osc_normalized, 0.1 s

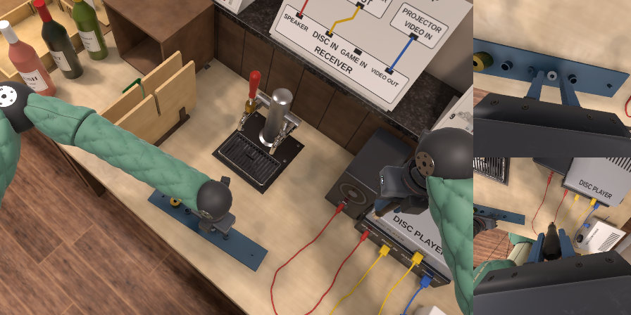R 603 -536 392, 0 0 -100, 17 -99 0, 26. L 566 -188 39, 0 0 -100, -30 -95 0, 32. Base. Camera 269 -274 1073, 45 7 -89, 27 -96 6

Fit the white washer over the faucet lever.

[0.000, 0.000, 0.000, 0.000, 0.000, 0.000, 0.99, -0.002, -0.002, -0.023, 0.000, 0.000, 0.000, 0.42, 0.000, 0.000, 0.000]
